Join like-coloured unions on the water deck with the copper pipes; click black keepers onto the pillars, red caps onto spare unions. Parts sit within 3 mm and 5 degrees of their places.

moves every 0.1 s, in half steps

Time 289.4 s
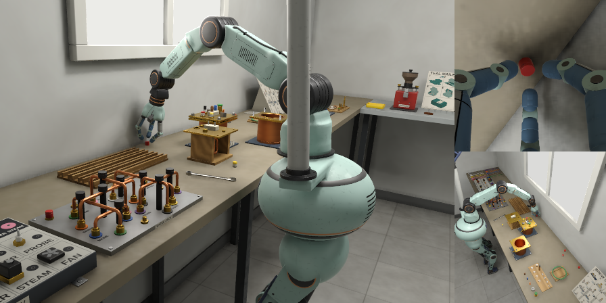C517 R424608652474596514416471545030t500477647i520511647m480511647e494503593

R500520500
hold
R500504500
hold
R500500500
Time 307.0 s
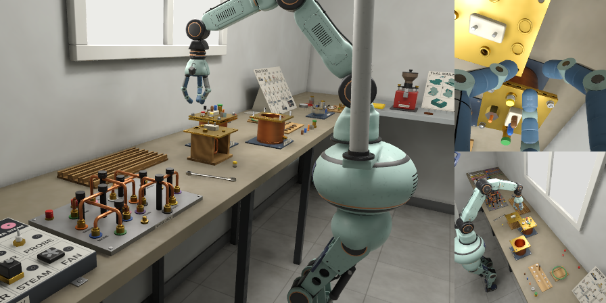C517 R475563628501600501421500562030t500477647i520511647m480511646e552470603

B513469500
B514466501
B515464501
B516464500
B516464500
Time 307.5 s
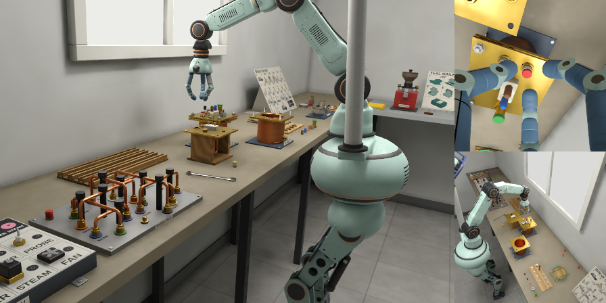C517 R477563649500600500421500562030t500477647i520511647m480511646e554470623

B516463501
B516463501
B515464500
B514466500
B514469501
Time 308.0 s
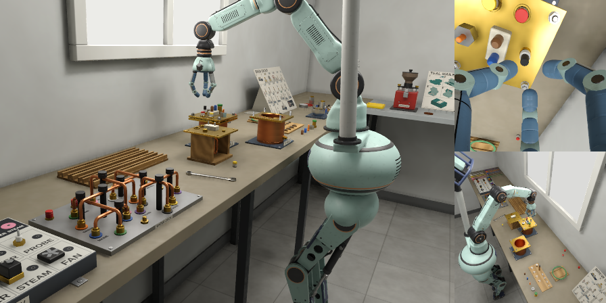C517 R478563670500600500421500561030t500477647i520511647m480511646e556470645

B513472501
B511475500
B509478500
B507482500
B506487500
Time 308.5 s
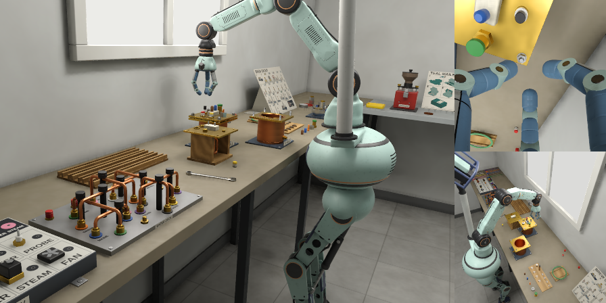C517 R479563682501600500421500561030t500477647i520511647m480511646e557470659

B504492500
B502496500
hold
hold
hold
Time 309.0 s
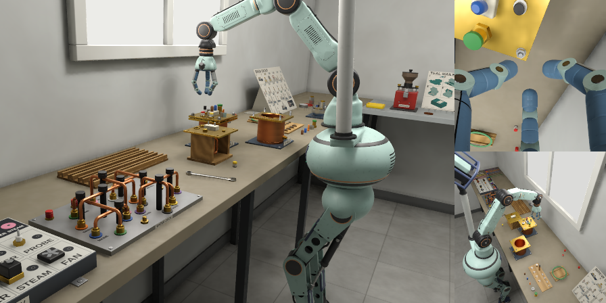C517 R479563685501600500421500561030t500477647i520511647m480511646e557470662

hold
hold
hold
R505510528502498501500
R511522558502496504500
R515530581501496506500
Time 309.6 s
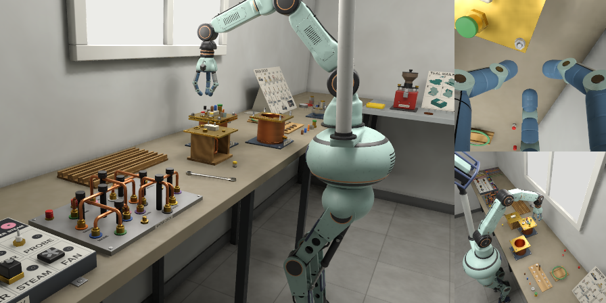C517 R480565691499600501420499560030t500477647i520511647m480511646e557471664

R516534593503496507500
R516538596504496505500
R518538597504494505500
R519538596505494506500
R517538595505496506500
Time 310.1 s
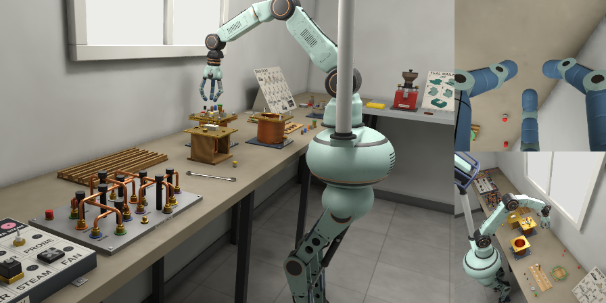C517 R484574715494600503418494557030t500477647i520511647m480511646e557476676

R517540595505496506500
R516540596504494508500
R517542595504494505500
R517542595504496505500
R517540595505496506500
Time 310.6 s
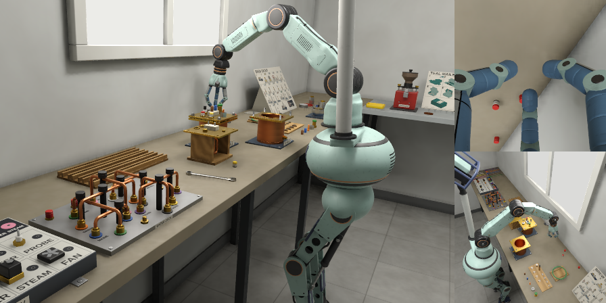C517 R489587743488599506416487552030t500477647i520511647m480511646e556486690

R517538595505496506500
R516540593505496506500
R516540593505494506500
R515538588505494506500
R513534577504496505500
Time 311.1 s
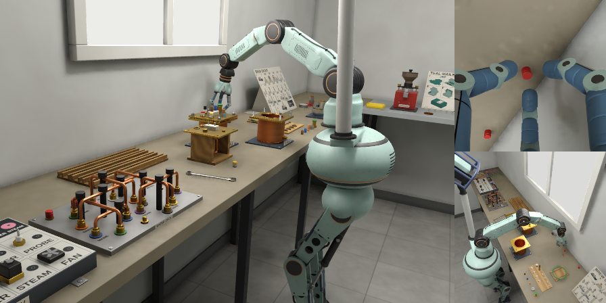C517 R494597769483598510414480547030t500477647i520511647m480511646e557500704

R510528553502498504500
R507522529
R502512511
R499504502502500501500
hold
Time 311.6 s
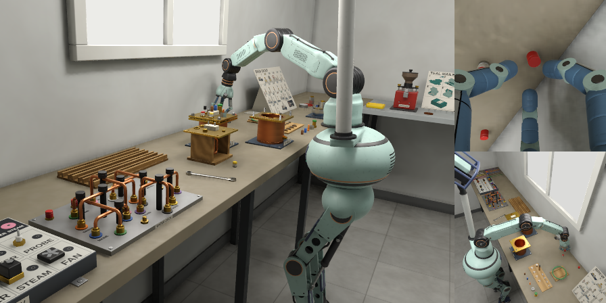C517 R495602777481598510414478546030t500477647i520511647m480511646e557507709

hold
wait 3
R499500497
hold
hold
hold
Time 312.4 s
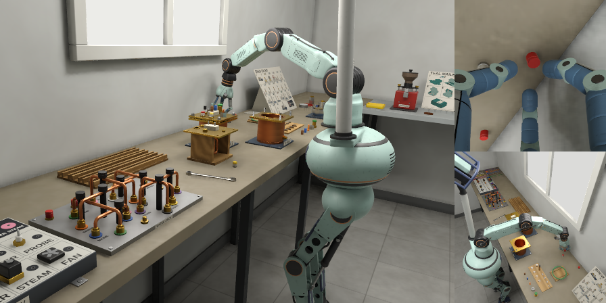C517 R495602777481598511414478546030t500477647i520511647m480511646e557506708

R491514506
R482528509
R484536509
R492532504
R499528502
